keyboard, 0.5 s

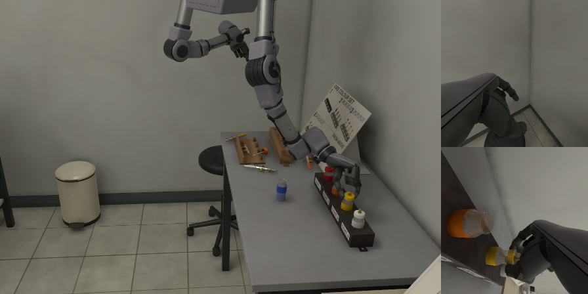R 434 726 1225, -2 67 -74, 99 -10 -12, 14, tips 14 26 124, 22 66 125, 5 45 63, -12 43 56, -28 40 51. L 152 506 2154, 47 88 -4, -9 0 -100, 28, tips 15 -17 125, 23 -76 126, 5 -43 74, -11 -40 66, -27 -38 59. Base. Camera 826, 1 42 91, 100 -1 0

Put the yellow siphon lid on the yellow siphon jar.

R> f2 w5 k1 x14 L> x1
